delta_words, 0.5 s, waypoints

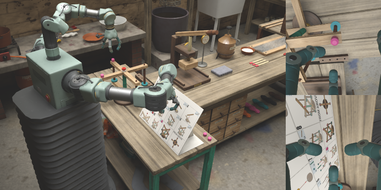R 120 968 1281, 0 100 -1, -99 0 11, 42, tips 0 -29 133, 25 14 133, -25 15 133. L -217 875 1854, 4 100 -3, -81 5 58, 84, tips 0 87 145, 21 -12 146, -34 -19 147. Base. Camera 1959, 0 56 83, 100 1 0

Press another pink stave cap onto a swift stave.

R left 1 up 1 tipaway 0 close 1t500500500i500500500m500500500 L down 17 tipaway 2 tipleft 2 close 1t500500500i500500500m500500500 B500500500
